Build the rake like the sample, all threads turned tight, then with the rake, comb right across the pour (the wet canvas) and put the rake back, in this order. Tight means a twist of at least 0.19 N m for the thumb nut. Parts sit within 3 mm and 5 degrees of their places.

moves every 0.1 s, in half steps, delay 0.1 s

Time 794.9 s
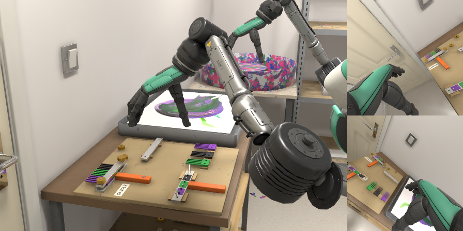C519 R556563571500600500402500520096t515488623i521606624m504606625r487607622l472604602e633578577 L492577463500600500598500480096t515512623i521394624m504394625r487393622l472396602e542568386

hold
B501497500
B502490499
R500500503 L500500503 B504479497
B506468496
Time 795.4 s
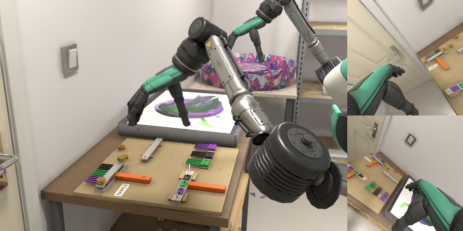C519 R556563572500600501402500520096t515488623i521606624m504606625r487607622l472604602e633578578 L492577465500600501598500480096t515512623i521394624m504394625r487393622l472396602e542568388

B509459495
B510451494
B512444492
B512438492
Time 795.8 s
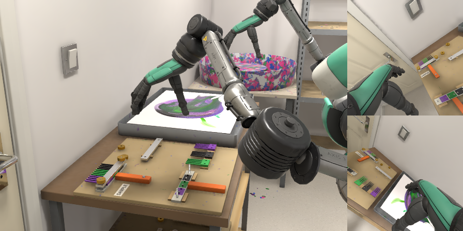C519 R558563593500600501402500521096t515488623i521606624m504606625r487607622l472604602e635578595 L492577487500600500598500478096t515512623i521394624m504394625r487393622l472396602e541568406

B513434491
B514432491
B514431491
B514433492
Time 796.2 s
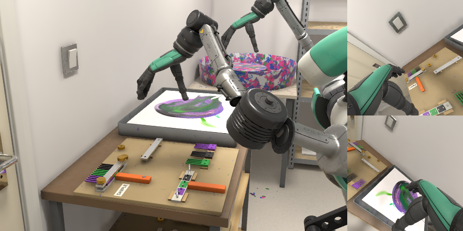C519 R562563624500600500403500524096t515488623i521606624m504606625r487607622l472604602e639578623 L493577520500600500597500476096t515512623i521394624m504394625r487393622l472396602e540568436

B513436492
B512441492
B510446493
L502498496 B509454494
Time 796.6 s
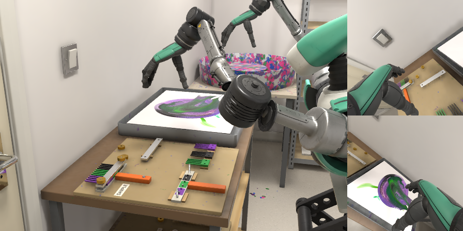C519 R566563653500600500403500526096t515488623i521606624m504606625r487607622l472604602e643578650 L495577551500600500596500474096t515512623i521394624m504394625r487393622l472396602e539568467

B508463495
B506473496
B504483498
R500496492
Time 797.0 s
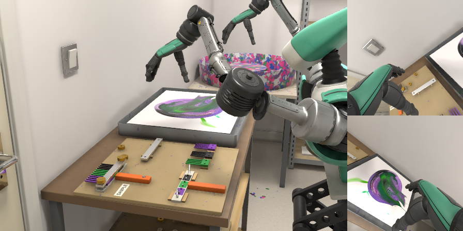C519 R569563669500600500404500527096t515488623i521606624m504606625r487607622l472604602e646578667 L496577568500600500596500472096t515512623i521394624m504394625r487393622l472396602e539568485

hold
hold
hold
hold
